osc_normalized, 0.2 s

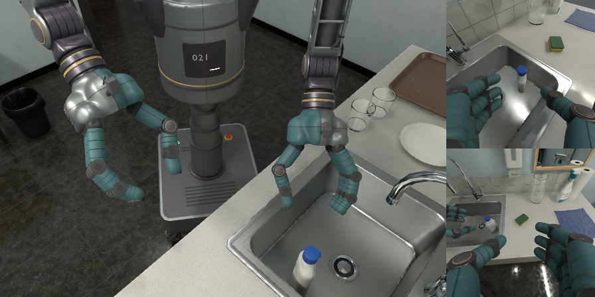R 783 -176 1212, 65 42 -64, 54 -84 0, 72, tips 0 -52 232, 37 49 235, 0 49 235, -37 49 235. L 766 213 1018, 71 -15 -69, -21 -98 -1, 100, tips 0 66 232, 37 -62 235, 0 -62 235, -37 -62 235. Camera 1245 -93 1782, -67 10 -74, 15 99 0

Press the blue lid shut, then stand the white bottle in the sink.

[0.002, 0.001, -0.001, 0.000, 0.000, 0.000, 0.29, 0.000, 0.000, 0.000, 0.000, 0.000, 0.000, 0.000, 0.000, 0.000, 0.000, 0.000, 0.000, -0.006, 0.002, 0.014, 0.000, 0.000, 0.000, 0.01, 0.000, 0.000, 0.000, 0.000, 0.000, 0.000, 0.000, 0.000, 0.000, 0.000, 0.000, 0.000]
